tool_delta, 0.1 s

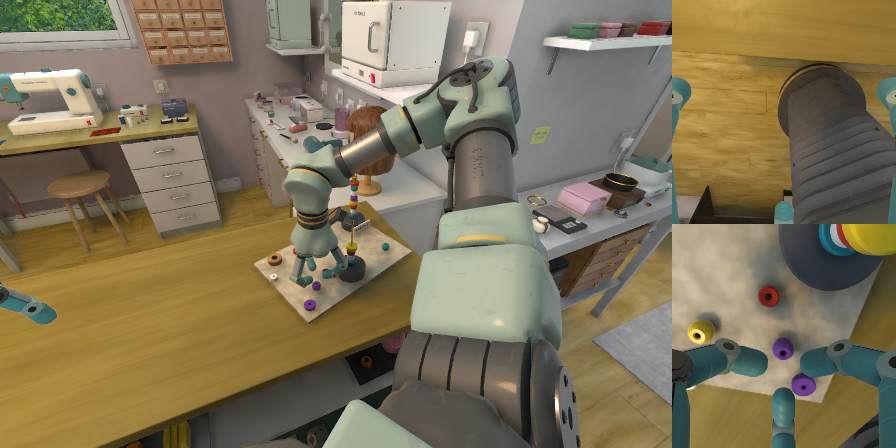R -43 485 472, 0 100 0, 39 0 -92, 27, tips 0 -22 133, 19 11 133, -19 11 133. L -362 271 139, 0 100 0, 55 0 84, 142, tips 0 82 147, 71 -41 147, -71 -41 147. Head -57 36. Camera 533, 0 59 81, 100 0 0

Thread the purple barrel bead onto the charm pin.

R500500526500500500501t500500500i500500500m500500500 L500500500
